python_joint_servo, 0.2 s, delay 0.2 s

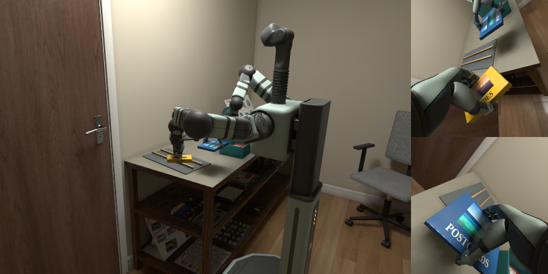R joints 129 5 62 132 68 17 33, 404 -38 930, 0 0 -100, 100 0 0, 81, tips 13 -17 99, 17 97 100, 3 96 101, -10 96 99. L joints 154 76 29 130 47 -11 -86, 397 254 946, -1 0 -100, -64 77 1, 51, tips 13 -7 104, 18 -70 105, 3 -71 105, -10 -71 102. Torso joints 702. Base. Camera -354 1189 1413, 53 -80 -29, -83 -56 2
right.servo_j([2.248, 0.094, 1.088, 2.307, 1.183, 0.294, 0.580])
right.gripper.move(0.081)
right.move_thumb(0.013, -0.017, 0.099)
right.move_index(0.017, 0.097, 0.100)
right.move_middle(0.003, 0.096, 0.101)
right.move_ring(-0.010, 0.096, 0.099)
left.servo_j([2.694, 1.331, 0.501, 2.260, 0.812, -0.195, -1.504])
left.gripper.move(0.051)
left.move_thumb(0.013, -0.007, 0.104)
left.move_index(0.018, -0.070, 0.105)
left.move_middle(0.003, -0.071, 0.105)
left.move_ring(-0.010, -0.071, 0.102)
torso.move(0.702)
base.move(0.000, 0.000, 0.000)

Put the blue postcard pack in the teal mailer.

right.servo_j([2.252, 0.095, 1.092, 2.310, 1.184, 0.288, 0.581])
right.move_thumb(0.011, 0.001, 0.104)
right.move_index(0.017, 0.085, 0.103)
right.move_middle(0.004, 0.092, 0.102)
right.move_ring(-0.010, 0.090, 0.101)
left.servo_j([2.696, 1.333, 0.501, 2.262, 0.814, -0.195, -1.504])
left.gripper.move(0.036)
left.move_thumb(0.013, -0.024, 0.102)
left.move_index(0.018, -0.060, 0.104)
left.move_middle(0.004, -0.066, 0.104)
left.move_ring(-0.011, -0.068, 0.102)
